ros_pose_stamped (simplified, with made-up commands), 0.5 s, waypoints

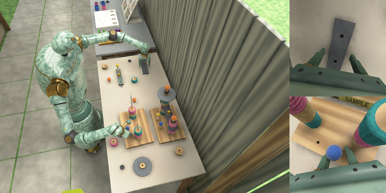R 543 -358 47, 31 40 -86, 80 -60 0, 44. L 638 370 32, 0 0 -100, -98 -17 0, 78. Base. Camera 686 -1022 1309, -2 62 -79, 100 3 0
right_pose: {position: {x: 0.5426, y: -0.3579, z: 0.0472}, orientation: {x: -0.864, y: -0.430, z: -0.234, w: 0.114}}
right_gripper: {position: 0.0439}
left_pose: {position: {x: 0.6382, y: 0.3701, z: 0.0315}, orientation: {x: -0.766, y: 0.643, z: -0.001, w: 0.002}}
left_gripper: {position: 0.0785}
base: {forward: 0.0000, left: 0.0000, turn_left: 0.000}

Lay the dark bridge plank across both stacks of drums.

right_pose: {position: {x: 0.5424, y: -0.3580, z: 0.0469}, orientation: {x: -0.864, y: -0.430, z: -0.235, w: 0.114}}
left_pose: {position: {x: 0.6378, y: 0.3709, z: 0.0139}, orientation: {x: -0.766, y: 0.642, z: -0.001, w: 0.001}}
base: {forward: 0.0001, left: 0.0000, turn_left: 0.000}
